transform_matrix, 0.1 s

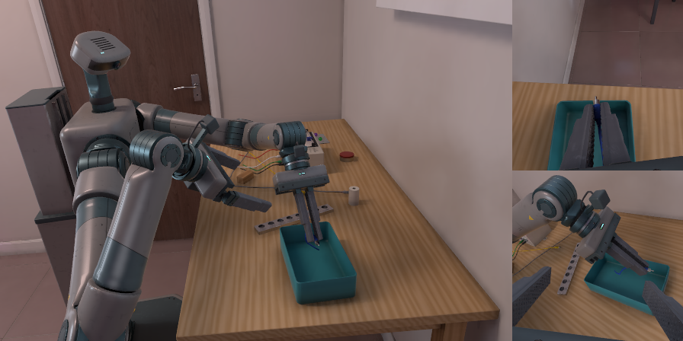R 408 -416 321, 64 51 -58, 33 -86 -39, 128. L 555 -421 161, 5 -61 -79, -100 -8 0, 10. Base. Camera 318 -1188 712, 13 90 -42, 98 -17 -7
right matrix: 0.694 0.334 0.638 0.408 -0.052 -0.860 0.507 -0.416 0.718 -0.386 -0.580 0.321; gripper: 0.128
left matrix: 0.063 -0.997 0.050 0.555 -0.785 -0.081 -0.614 -0.421 0.616 0.000 -0.787 0.161; gripper: 0.010
base: 0.000 0.000 0.000

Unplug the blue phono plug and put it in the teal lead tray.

right matrix: 0.693 0.335 0.638 0.408 -0.051 -0.860 0.507 -0.416 0.719 -0.384 -0.579 0.321
left matrix: 0.062 -0.997 0.051 0.555 -0.802 -0.081 -0.592 -0.423 0.594 -0.005 -0.804 0.108; gripper: 0.000
